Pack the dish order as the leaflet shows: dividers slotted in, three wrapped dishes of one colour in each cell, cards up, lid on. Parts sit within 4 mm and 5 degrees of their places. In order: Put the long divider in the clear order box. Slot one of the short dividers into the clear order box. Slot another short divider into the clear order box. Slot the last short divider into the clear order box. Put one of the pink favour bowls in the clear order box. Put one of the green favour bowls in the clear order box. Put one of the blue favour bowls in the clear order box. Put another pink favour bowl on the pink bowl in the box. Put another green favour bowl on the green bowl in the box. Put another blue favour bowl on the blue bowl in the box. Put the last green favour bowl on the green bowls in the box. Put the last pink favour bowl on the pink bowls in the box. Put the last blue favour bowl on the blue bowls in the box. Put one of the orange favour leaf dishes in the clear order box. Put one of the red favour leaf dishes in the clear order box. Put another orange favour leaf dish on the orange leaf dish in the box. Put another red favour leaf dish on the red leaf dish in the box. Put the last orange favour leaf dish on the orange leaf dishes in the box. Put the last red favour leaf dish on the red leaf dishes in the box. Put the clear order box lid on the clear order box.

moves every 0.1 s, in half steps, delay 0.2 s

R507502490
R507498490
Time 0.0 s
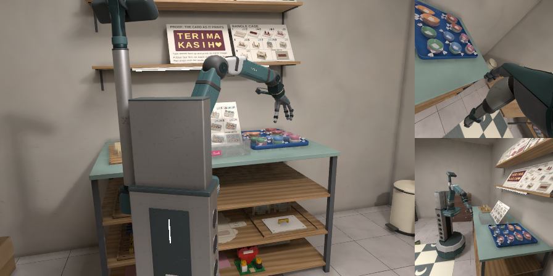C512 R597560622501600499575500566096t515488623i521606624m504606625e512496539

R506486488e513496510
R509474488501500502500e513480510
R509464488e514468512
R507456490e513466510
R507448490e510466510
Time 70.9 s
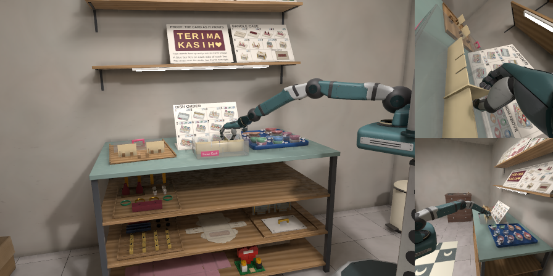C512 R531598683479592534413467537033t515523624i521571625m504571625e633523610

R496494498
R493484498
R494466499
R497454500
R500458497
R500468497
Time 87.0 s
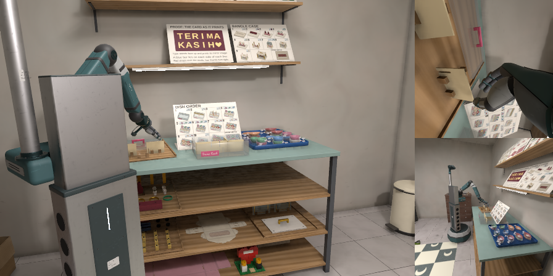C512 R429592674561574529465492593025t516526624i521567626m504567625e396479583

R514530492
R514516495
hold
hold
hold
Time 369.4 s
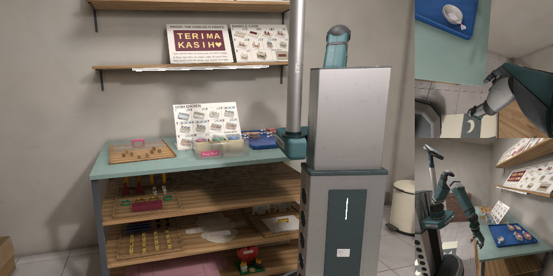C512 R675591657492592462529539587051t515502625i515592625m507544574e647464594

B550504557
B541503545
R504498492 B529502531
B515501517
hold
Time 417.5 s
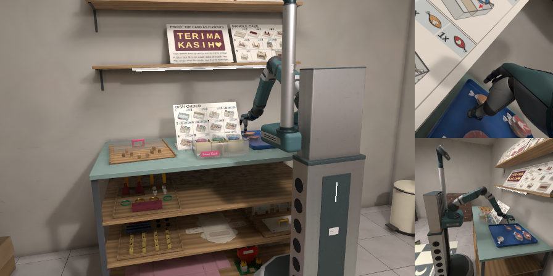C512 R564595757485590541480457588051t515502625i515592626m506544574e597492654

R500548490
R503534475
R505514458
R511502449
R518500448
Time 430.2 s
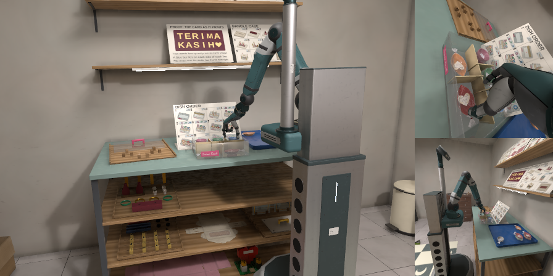C512 R536588659508600502421505562046t516505625i515589625m506543574e590458608

Rt500501500i500498500
R495504491504496499500t500510500i500488500
R495508491509492498500
R497514490513488500500t499510500i500495500
R497520490516484501500t499502500i500497500
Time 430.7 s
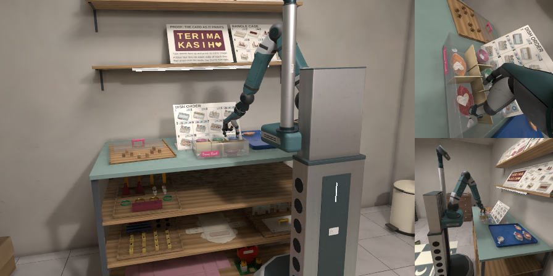C512 R535587659508600503421505561042t516507625i515585626m506544574e590458608

R497530490513488500500t500502500
R495542491507494500500t500502500
R495548491i500496499m500500499
R495550491i500499500m500500501
R495546491m500500501
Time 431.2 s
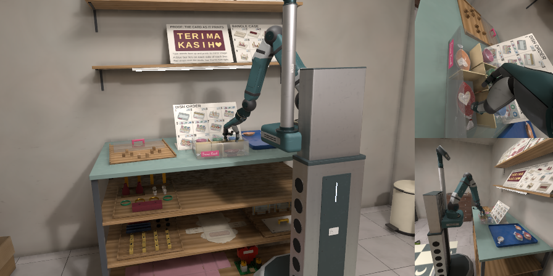C512 R536594659507599514415499552029t515516625i515577626m506544574e586461612

R495540491
R493530490
R493522490
R495514491
hold
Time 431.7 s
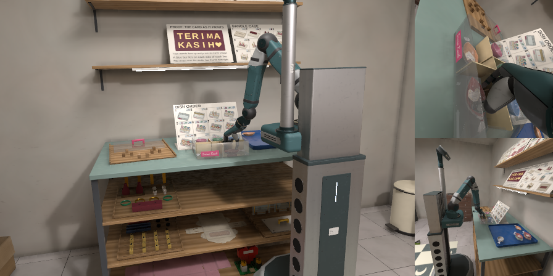C512 R536605659508599514415499552028t515517625i515576626m506543575e578468619

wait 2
R497506492500502500500
R497506492498506501500t501501500
R500504493495510504500t501501499
R501504494494514505500
R501504494492516506500
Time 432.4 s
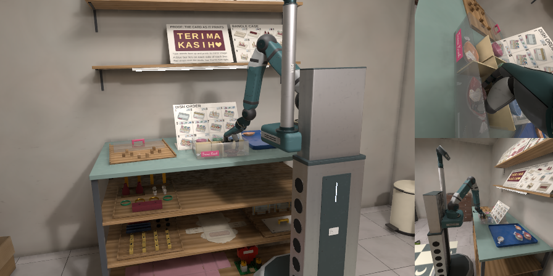C512 R536606659507599513416499554028t514517625i515576626m506543575e578469620

R501504492494514505500
R501502492495510504500
R501498492497506502500t502500500
R500480493500504500500i499500499
R500458493500502500500
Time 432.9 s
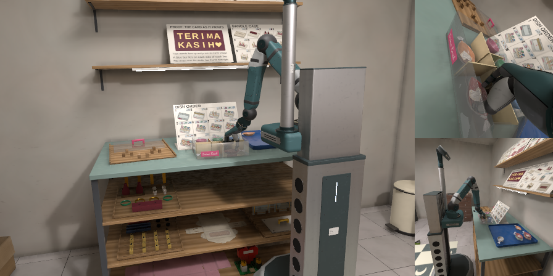C512 R536606659503600507422499562027t514518624i515576626m506543575e578469620

R498440494t500499501i500501500
R497430492i500500501
R497438492
R495452491t499500500i500499500
R494474492
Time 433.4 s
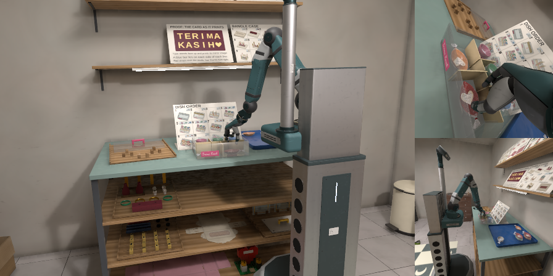C512 R537596659503600506423499564027t516518624i515577625m506544575e586461613

hold
hold
R494500492
R494500492t500503500i500497500
R494502492503496498500t500505499i500495499m500500499
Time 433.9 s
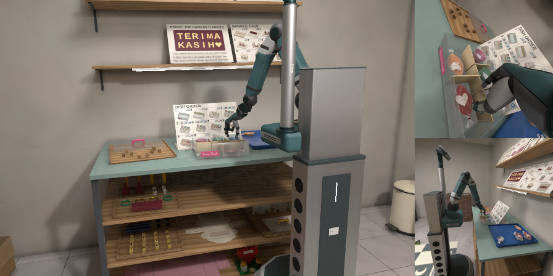C512 R537587659503600505423499564027t515517625i515576625m506544575e591457608

R493506490506492495500t500501500i500499500
R491510489510486493500t501506499i501494499
R490514487511480491500t500499500i500500501
R489526489510484493500t500505499i500495499
R491538489506490495500t500499500i500502500m500500501
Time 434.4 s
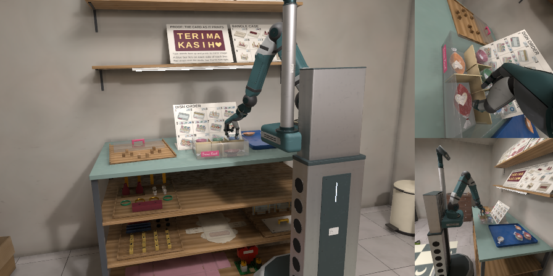C512 R537589659506599510418499557020t515522624i516571625m506543574e590458609

R493546490
R493550490t500498501
R495548491
R495542491
R494534492
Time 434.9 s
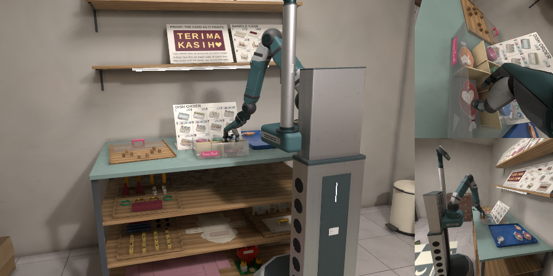C512 R536599659508599514414499551021t515522624i516572625m506543575e583463615

R494524492
R495514491
hold
hold
hold
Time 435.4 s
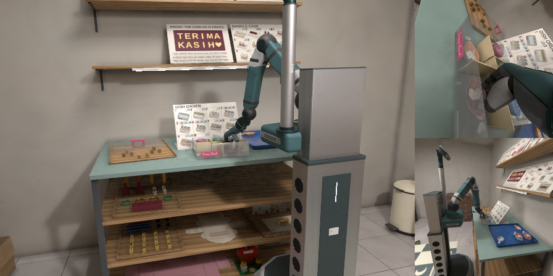C512 R536606659508599514414499552021t515522625i516572625m506543575e578469620

Ri499500501
Rt500499500
R494502492501502502500
R497504492498506501500i500499500
R500504493495510504500
R501502494494512505500t500499500
R501502494495512504500
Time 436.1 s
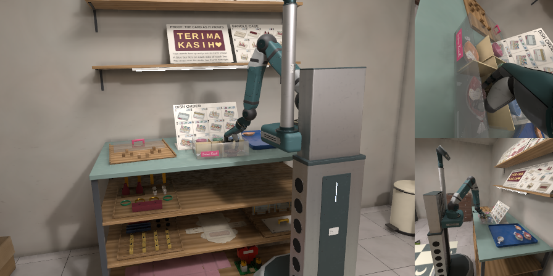C512 R536606659507599514415499552022t515521624i515573626m506543575e578469620

R501504494495510504500
Ri500499499
hold
hold
hold
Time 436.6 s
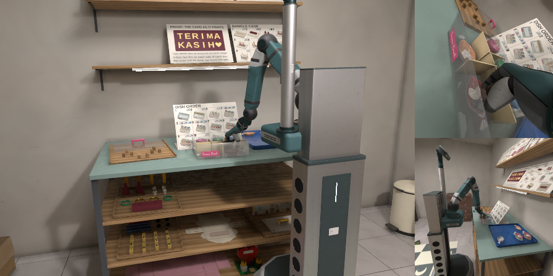C512 R537606659505600509420499560021t515522624i515572626m506543575e579469620

hold
hold
R495502491503496498500i500501500
R495502491505492496500t501498500
R493502490506490495500t500498500i500501501
R493502490506490495500
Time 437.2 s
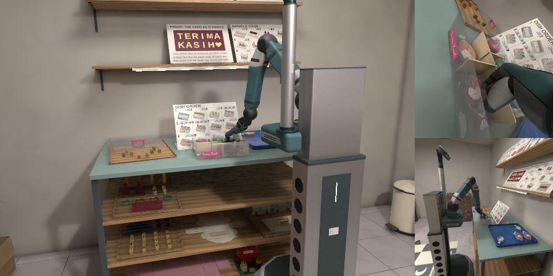C512 R538606659505599509420499559021t515522624i515572625m506543575e579469620

R493502490505492496500t500503500i500498500m500500499
R494500492503496498500t500508499i500493499m500500497
R494496492i501493499
R491494492497504500500t500498500i500502500m500500501
R488494491493508500500
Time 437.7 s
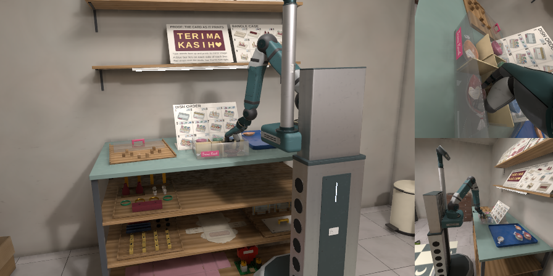C512 R537606659508599514415499553019t515523624i515570625m506543573e578469620

R487496493490510500500
R488498494490512500500
R488498494490510500500
R490498493493508500500
R491500492
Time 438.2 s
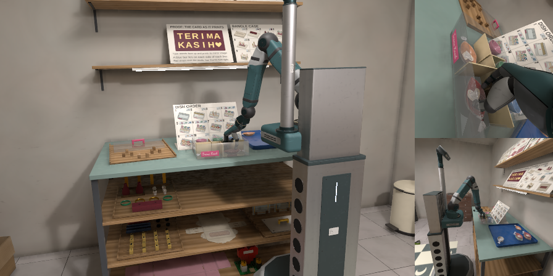C512 R536605659508599508418502557021t515522624i515572625m506543574e579467619

R494502492499502498500
hold
hold
R494500492
R494496492t500487500i500512500
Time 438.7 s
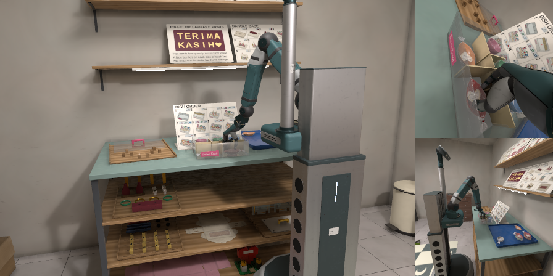C512 R535604659509600502421506561021t515522624i515572625m506543574e579467619

R494492492t500484500i500516500
R495490491t500486500
R495490491
R495494491
hold
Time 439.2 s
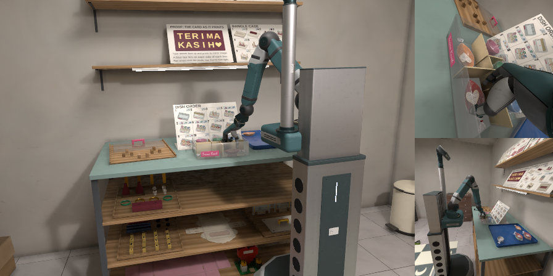C512 R535603659509600502421506561042t515508624i515586625m506543574e580466618

R494500492
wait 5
R495506491500502500500
R493516490498504501500
R493524490500504503500
R493526490
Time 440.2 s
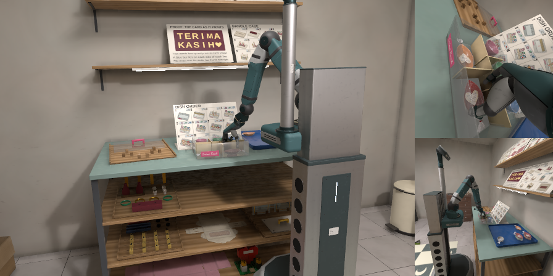C512 R535602659509600502421506561046t515505624i515588625m506543574e581466617

R493522490500502500500
R494516492
R494510492
R495506491
hold
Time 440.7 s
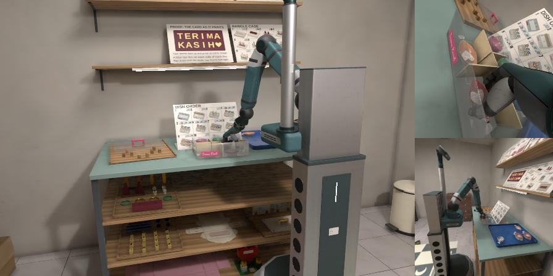C512 R535608659508600501423506563046t515505624i515588625m506543574e577470621

hold
hold
Rt500507500i500494500
hold
Rt500506500i500495500
Rt500501500i500498500
